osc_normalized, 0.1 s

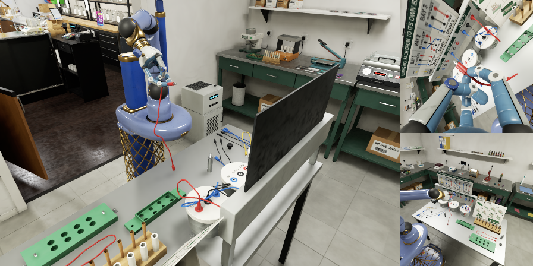R 434 -252 483, 75 5 -66, -65 -4 -76, 17, tips 0 28 102, 10 5 144, -8 5 144. Base. Camera 1103 -832 794, -56 65 -51, 75 66 2

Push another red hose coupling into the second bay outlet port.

[0.000, 0.000, 0.000, 0.000, 0.000, 0.000, 0.98, 0.000, 0.000, 0.000, 0.000, 0.000, 0.000, 0.000, 0.000, 0.000, 0.000, 0.000, 0.000]
